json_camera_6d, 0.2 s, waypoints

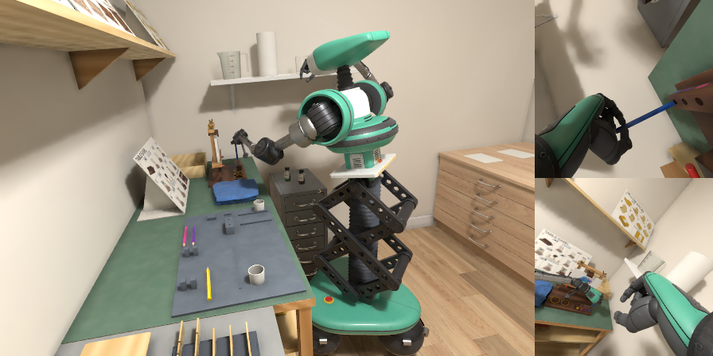R 188 -502 1543, -43 82 38, -89 -46 -1, 9, tips 15 29 125, 15 64 126, 7 43 74, -10 40 66, -22 39 60. L -188 -206 1775, -66 10 75, -70 28 -66, 0, tips 18 -36 106, 19 -55 108, 6 -44 67, -10 -41 60, -20 -38 54. Base. Camera 1315, -8 -94 -34
{"right": {"position": [0.188, -0.502, 1.543], "rotation": [-0.165, 0.343, -0.925, -0.889, -0.458, -0.012], "gripper": 0.009, "thumb": [0.015, 0.029, 0.125], "index": [0.015, 0.064, 0.126], "middle": [0.007, 0.043, 0.074], "ring": [-0.010, 0.040, 0.066], "little": [-0.022, 0.039, 0.060]}, "left": {"position": [-0.188, -0.206, 1.775], "rotation": [0.277, 0.954, 0.118, -0.699, 0.284, -0.656], "gripper": 0.000, "thumb": [0.018, -0.036, 0.106], "index": [0.019, -0.055, 0.108], "middle": [0.006, -0.044, 0.067], "ring": [-0.010, -0.041, 0.060], "little": [-0.020, -0.038, 0.054]}, "base": [0.000, 0.000, 0.000]}

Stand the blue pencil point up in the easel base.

{"right": {"position": [0.188, -0.502, 1.543], "rotation": [-0.165, 0.344, -0.925, -0.889, -0.458, -0.012], "gripper": 0.009, "thumb": [0.015, 0.029, 0.125], "index": [0.015, 0.064, 0.126], "middle": [0.007, 0.043, 0.074], "ring": [-0.011, 0.040, 0.066], "little": [-0.021, 0.038, 0.060]}, "left": {"position": [-0.188, -0.203, 1.775], "rotation": [0.276, 0.954, 0.119, -0.699, 0.284, -0.656], "gripper": 0.000, "thumb": [0.018, -0.038, 0.105], "index": [0.019, -0.052, 0.107], "middle": [0.006, -0.044, 0.067], "ring": [-0.010, -0.041, 0.059], "little": [-0.020, -0.038, 0.055]}, "base": [0.000, 0.000, 0.000]}
